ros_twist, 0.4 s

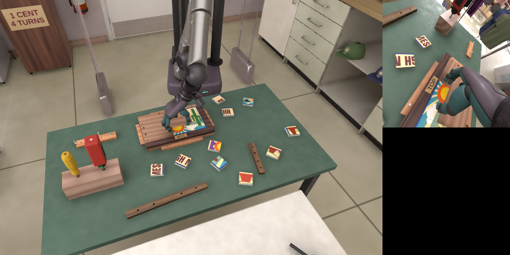R 468 -41 902, -5 16 -99, 28 -94 -17, 58, tips 15 10 124, 24 84 125, 6 84 125, -10 40 66, -21 39 60. Base. Camera 1212 -4 1675, -69 1 -73, 2 100 0

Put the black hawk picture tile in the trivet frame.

twist: {linear: {x: -0.123, y: 0.207, z: 0.004}, angular: {x: -0.10, y: -0.02, z: -0.32}}
gripper: {position: 0.058}
thumb: {thumb_x: 0.000, thumb_y: 0.000, thumb_z: 0.000}
index: {index_x: 0.000, index_y: 0.000, index_z: 0.000}
middle: {middle_x: 0.000, middle_y: 0.000, middle_z: 0.000}
ring: {ring_x: 0.000, ring_y: 0.000, ring_z: 0.000}
little: {little_x: 0.000, little_y: 0.000, little_z: 0.000}
cmd_vel: {linear: {x: 0.000, y: 0.000}, angular: {z: 0.000}}
